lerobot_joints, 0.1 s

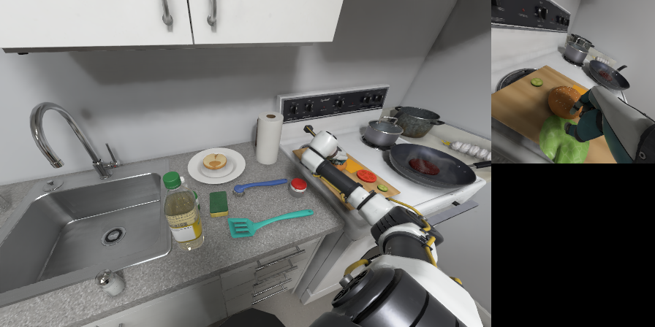R joints 7 62 88 14 -88 100, 399 -697 68, 20 -21 -96, -16 -97 17, 9, tips 15 31 124, 15 65 125, 7 44 74, -10 40 66, -21 39 59. Torso joints 354. Base. Head -33 37. Camera 79 -54 552, 65 -43 -63, -54 -84 1
{"j1.pos": 7.2, "j2.pos": 62.4, "j3.pos": 88.5, "j4.pos": 13.7, "j5.pos": -88.2, "j6.pos": 100.1, "grip.pos": 9, "thumb_x.pos": 15.1, "thumb_y.pos": 30.8, "thumb_z.pos": 124.4, "index_x.pos": 15.3, "index_y.pos": 64.8, "index_z.pos": 125.3, "middle_x.pos": 6.5, "middle_y.pos": 43.8, "middle_z.pos": 74.0, "ring_x.pos": -9.5, "ring_y.pos": 39.9, "ring_z.pos": 66.0, "little_x.pos": -21.4, "little_y.pos": 39.0, "little_z.pos": 59.2, "t1.pos": 353.6, "forward.pos": 0.0, "left.pos": 0.0, "turn_left.pos": 0.0, "pan.pos": -33.0, "tilt.pos": 37.0}

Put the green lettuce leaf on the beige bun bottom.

{"j1.pos": 4.8, "j2.pos": 63.8, "j3.pos": 89.1, "j4.pos": 13.9, "j5.pos": -84.5, "j6.pos": 95.9, "grip.pos": 3, "thumb_x.pos": 15.1, "thumb_y.pos": 34.8, "thumb_z.pos": 124.4, "index_x.pos": 15.3, "index_y.pos": 60.3, "index_z.pos": 125.3, "middle_x.pos": 6.1, "middle_y.pos": 43.9, "middle_z.pos": 73.7, "ring_x.pos": -9.6, "ring_y.pos": 40.0, "ring_z.pos": 65.7, "little_x.pos": -21.3, "little_y.pos": 39.1, "little_z.pos": 59.6, "t1.pos": 353.6, "forward.pos": 0.0, "left.pos": 0.0, "turn_left.pos": 0.0, "pan.pos": -33.0, "tilt.pos": 37.0}
